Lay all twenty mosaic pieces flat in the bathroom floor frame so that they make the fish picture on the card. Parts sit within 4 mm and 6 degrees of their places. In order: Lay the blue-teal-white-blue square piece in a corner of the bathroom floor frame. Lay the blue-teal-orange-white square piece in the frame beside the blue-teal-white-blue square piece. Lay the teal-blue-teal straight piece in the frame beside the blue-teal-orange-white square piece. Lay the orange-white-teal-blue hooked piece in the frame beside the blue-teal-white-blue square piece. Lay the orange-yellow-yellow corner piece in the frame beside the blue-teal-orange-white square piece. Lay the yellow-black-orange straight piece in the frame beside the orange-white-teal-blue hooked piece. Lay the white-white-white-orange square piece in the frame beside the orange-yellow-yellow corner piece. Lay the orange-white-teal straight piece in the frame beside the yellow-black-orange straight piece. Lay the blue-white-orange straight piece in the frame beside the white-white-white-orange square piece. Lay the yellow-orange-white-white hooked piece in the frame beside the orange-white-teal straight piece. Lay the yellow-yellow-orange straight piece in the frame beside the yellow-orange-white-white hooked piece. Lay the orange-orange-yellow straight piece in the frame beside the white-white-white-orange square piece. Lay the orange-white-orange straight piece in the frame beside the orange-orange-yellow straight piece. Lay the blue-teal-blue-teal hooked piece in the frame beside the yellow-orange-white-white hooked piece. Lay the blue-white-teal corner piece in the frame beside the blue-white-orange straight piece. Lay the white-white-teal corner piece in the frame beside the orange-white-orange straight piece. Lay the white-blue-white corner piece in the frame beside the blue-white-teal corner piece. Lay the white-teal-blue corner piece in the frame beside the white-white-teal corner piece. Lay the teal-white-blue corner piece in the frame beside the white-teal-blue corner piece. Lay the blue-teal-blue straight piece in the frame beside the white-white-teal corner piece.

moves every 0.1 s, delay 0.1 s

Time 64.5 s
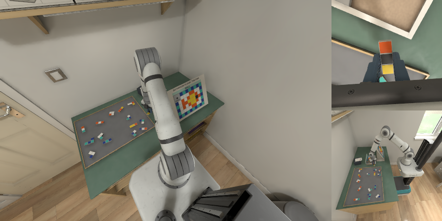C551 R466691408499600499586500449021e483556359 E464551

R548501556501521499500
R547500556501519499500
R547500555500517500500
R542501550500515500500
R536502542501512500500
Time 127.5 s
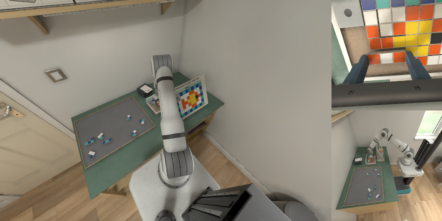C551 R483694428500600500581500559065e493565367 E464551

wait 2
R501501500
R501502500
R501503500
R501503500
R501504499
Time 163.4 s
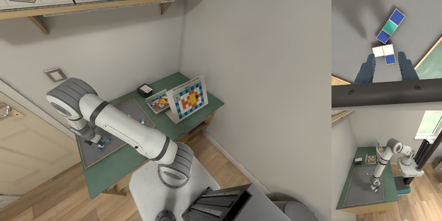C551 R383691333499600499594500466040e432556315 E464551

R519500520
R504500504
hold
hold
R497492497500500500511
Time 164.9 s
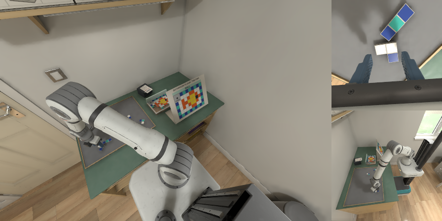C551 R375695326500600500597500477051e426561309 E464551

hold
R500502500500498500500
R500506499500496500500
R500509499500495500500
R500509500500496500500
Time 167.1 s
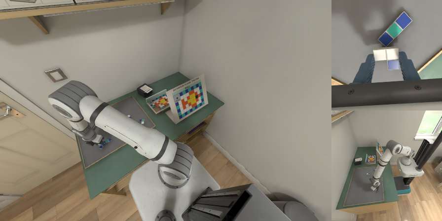C551 R381693333500600500598500479043e431557315 E464551

R551495552500511500500
R552499552500512499500
R552500553501513499500
R552499553501513500500
R553499552501514500500
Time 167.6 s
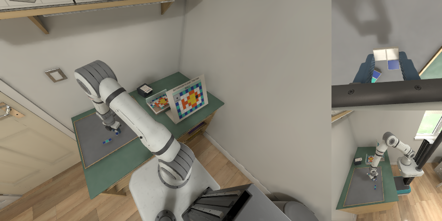C551 R408691359500600500592500460043e446552332 E464551

R553500552500514500500
R552501553500514499500
R552500553500514499500
R552500553501514499500
R552500553501513500500
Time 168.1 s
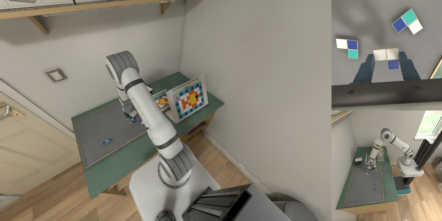C551 R434691385499600499579500439043e464553348 E464551

R552500553500513500500
R552500553500512500500
R552501551501511499500
R547501546501509499500
R540502540500507499500
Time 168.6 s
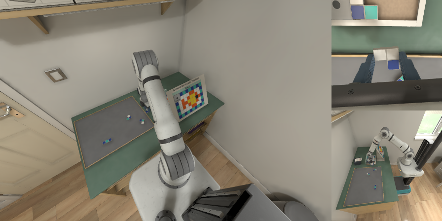C551 R461692412499600500564500423043e481559361 E464551

R527505529500505500500
R517508517501503500500
R507505507
hold
hold
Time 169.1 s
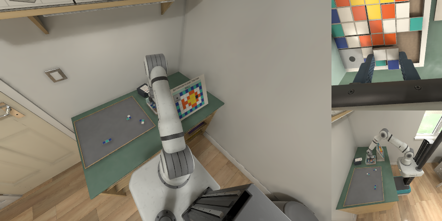C551 R472694422500600500559500420043e486564365 E464551

hold
R500500500
R499501500
R499502500
R499503500
R499503500
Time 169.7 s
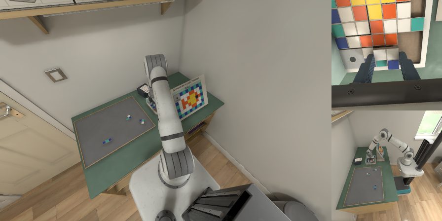C551 R471695423500600500559500420043e486564365 E464551

R500504500
R500504500
R500504500
R500503500
R500502500
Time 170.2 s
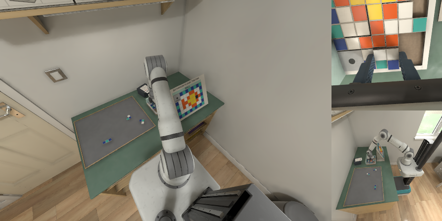C551 R471697423500600500559501420043e486566366 E464551

R500501500
hold
R500500500
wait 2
R500500500500500500510
R500500500500500500504
hold
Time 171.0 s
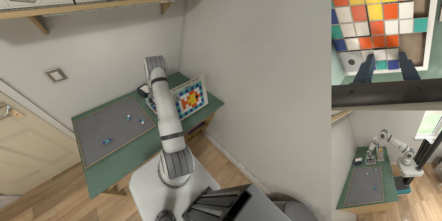C551 R471697423500600500559500420050e486566366 E464551

hold
hold
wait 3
R498488498
R492477495499500500482
R475471486500499500500
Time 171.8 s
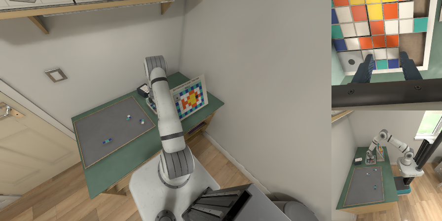C551 R470694422500600500559500420047e485563364 E464551

R458476476500498500500
R445484469500496499500
R440492466500496499500
R439498464500496500500
R438500464499496501500
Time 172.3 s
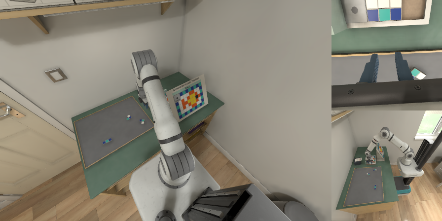C551 R446686409501600501563500423029e470556354 E464551

R439502464499496501500
R440504466500496500500
R448510469500497500500
R458516475500498500500
R475520485
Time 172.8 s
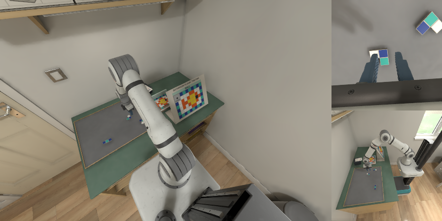C551 R417688392501600500568500427029e453559346 E464551

R488519493500499501500
R497512498
hold
hold
hold
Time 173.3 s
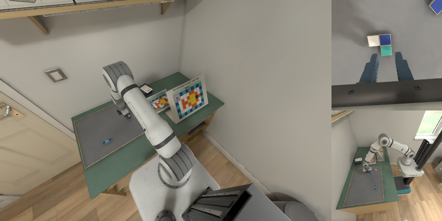C551 R412695389500600500569500427029e450563346 E464551

hold
R500506500
R499511500
R499514500
R499513500
R501510500
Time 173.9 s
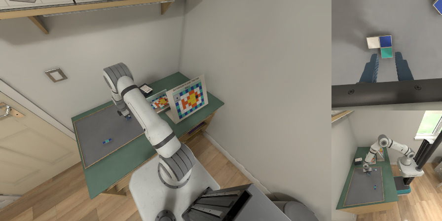C551 R412699389500600500569500427029e449567347 E464551

R500506500
hold
hold
R500500500500500500489
hold
hold
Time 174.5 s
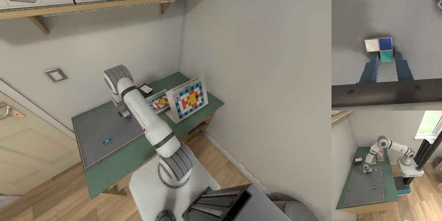C551 R412701389500600500569500427029e448568348 E464551

hold
hold
hold
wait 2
R504488501
R510478503
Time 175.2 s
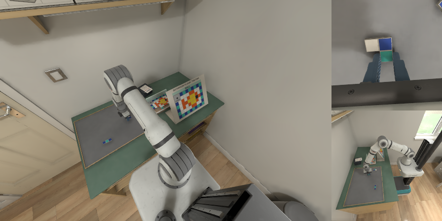C551 R413700389500600500569500427021e449567348 E464551

R529474510500501500500
R548479516499502500500
R561487521499503500500
R566494522500504500500
R567498522500504499500
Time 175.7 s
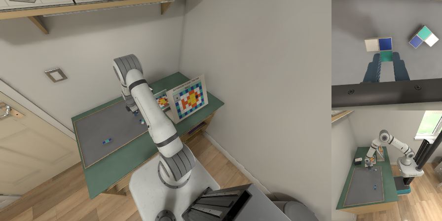C551 R436691397499600500566500425021e464557352 E464551

R568499523500504499500
R567500523500504500500
R566500522500504500500
R559501520500503499500
R550502517500502499500
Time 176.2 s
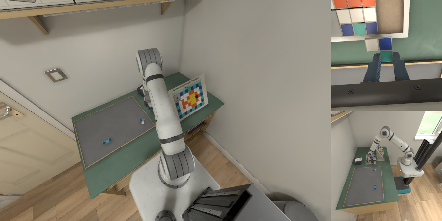C551 R469692409499600499561500420021e484556360 E464551

R535505512
R521507507501501500500
R509506502
R503503500
R500500500500500499500
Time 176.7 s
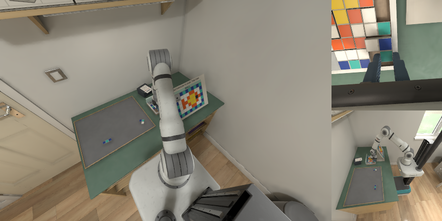C551 R480694412500600500560500420021e491558362 E464551

hold
hold
hold
R500501500
R500503499
R500504499
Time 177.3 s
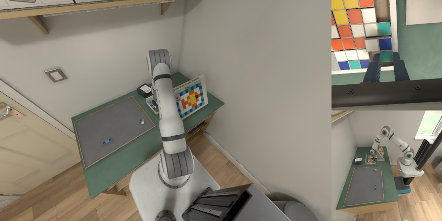C551 R480694412500600500559500420021e490558363 E464551

R500503500
R500503500
R500504500
R501504500
R501504500
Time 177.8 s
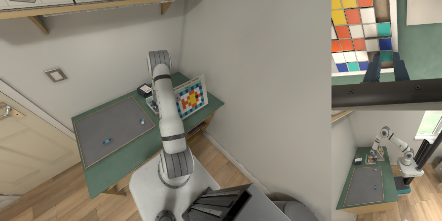C551 R480696412500600500559500420021e490560364 E464551

R501503500
R501503500
hold
hold
hold
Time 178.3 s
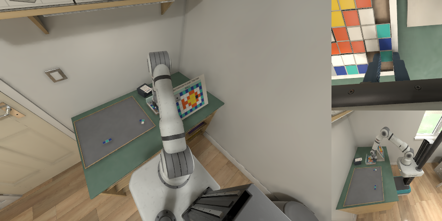C551 R480698412500600500559500420021e490560364 E464551

R500500500500500500504
hold
hold
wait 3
R497490499
R491480498500502500526
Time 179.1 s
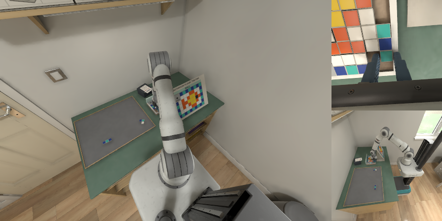C551 R480697412500600500559500420025e490560363 E464551

R479474488500509500500
R467475476500516500500
R458482466500523500500
R454490460500526500500
R454499457500528500500
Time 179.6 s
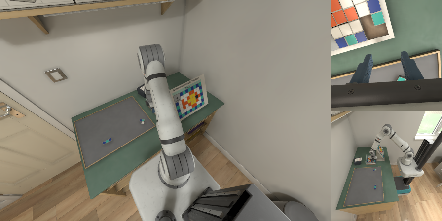C551 R463687399500600500533500406051e480550354 E464551

R455504458500527500500
R462510463500522500500
R470514472500516501500
R483517483499511501500
R492517492499506500500
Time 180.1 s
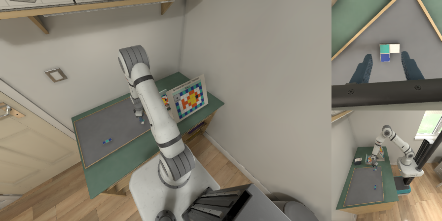C551 R446692383500600500499500400051e467550348 E464551

R498511498500503500500
hold
hold
hold
R500506500
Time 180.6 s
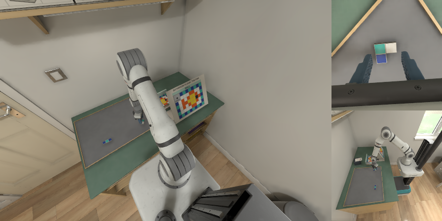C551 R445695383500600500496500400051e466552349 E464551

R500511501
R501514501
R500513501
R500510499
R500506500
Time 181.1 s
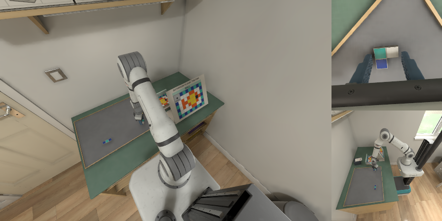C551 R445701383500600500496500400051e464557352 E464551

hold
hold
hold
R500500499500500500489
hold
hold
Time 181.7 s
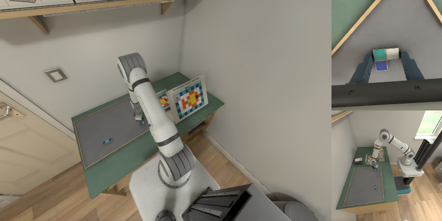C551 R445702383500600500496500400045e464557352 E464551

hold
hold
hold
R502489502500495500500
R506479506500488500500
R514476514500474500500
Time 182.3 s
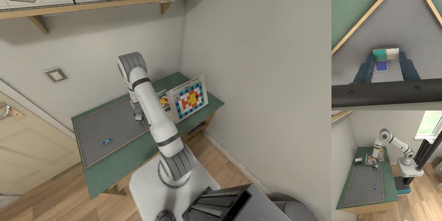C551 R446698384500600500504500400043e466554351 E464551

R520481520500461500500
R523488524499453500500
R523493523499452500500
R522497522500452500500
R521499521500451500500
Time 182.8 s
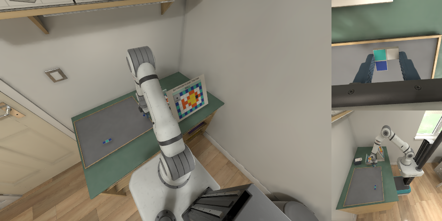C551 R457692395500600500572500431043e475552354 E464551

R520499521500451500500
R520499521500451500500
R521500521500451501500
R522501522500451501500
R524501524500452500500
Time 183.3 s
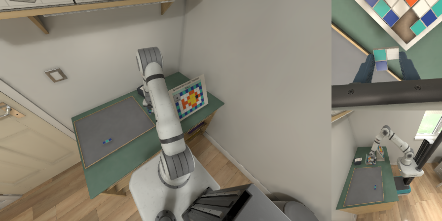C551 R468692406499600499599501510043e483555359 E464551

R524502524501455500500
R520504519501465500500
R513506513500478500500
R506505506500489499500
R502502502
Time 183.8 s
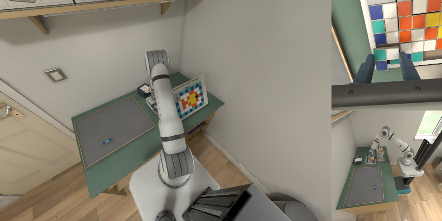C551 R476694414500600499581500559043e488559363 E464551

hold
hold
R500500500
R500501500
R500503500
R500504500
